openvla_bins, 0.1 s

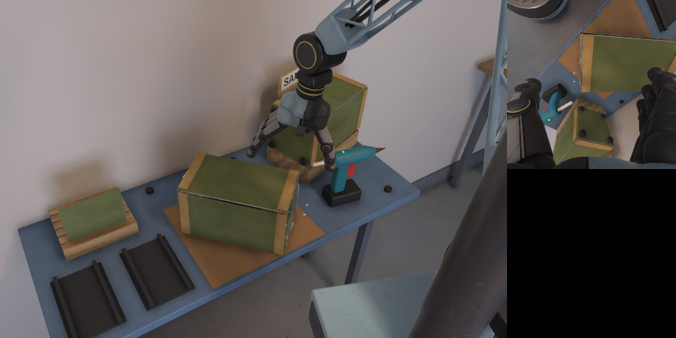R 95 -36 1108, -14 73 67, -96 -26 9, 152, tips 0 -94 174, 30 95 176, 0 95 175, -30 95 176. Base. Camera 986, 3 -76 -65

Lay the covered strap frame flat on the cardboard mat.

128 129 129 127 129 129 255 128 126 126 128 131 126 128 131 126 128 131 126 128 128 128
